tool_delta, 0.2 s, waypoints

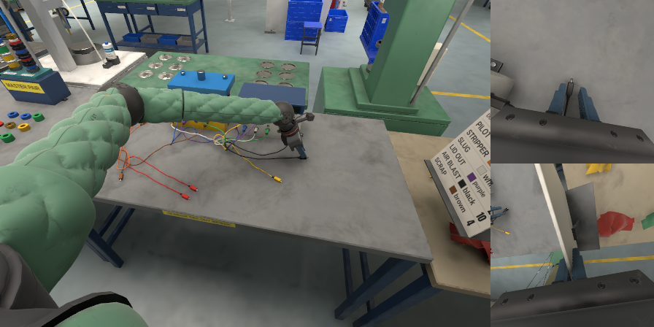R 683 292 428, -20 98 4, 96 20 -20, 4. L 229 632 695, 50 86 -1, -2 0 -100, 25. Base. Head 19 45. Camera 671, 0 71 71, 100 1 0

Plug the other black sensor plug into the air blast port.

R500499497501500500496 L494497513502500499500
